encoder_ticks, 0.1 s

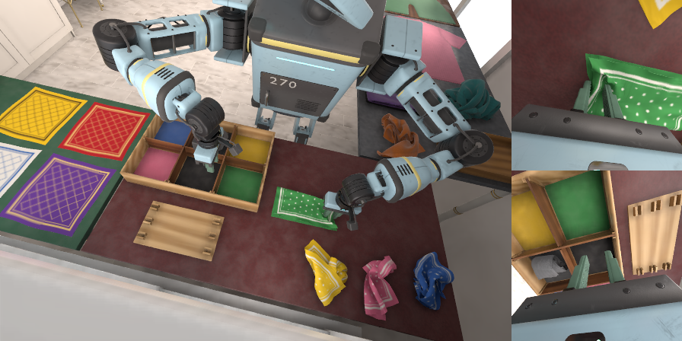R joints 120 49 -102 119 92 -82 -20, 425 -209 168, 0 1 -100, 100 -1 0, 30. L joints 96 49 -100 112 72 -74 -114, 427 228 13, 1 -1 -100, 1 -100 1, 23. Torso joints 447. Base. Camera 785 -43 793, -51 -4 -86, -22 97 9
3417,2608,893,3403,3100,1110,1818,30,3144,2609,911,3319,2864,1212,756,23,447,0,0,2048

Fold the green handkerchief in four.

3418,2607,893,3402,3101,1109,1817,30,3140,2603,909,3316,2858,1214,759,21,447,0,0,2048
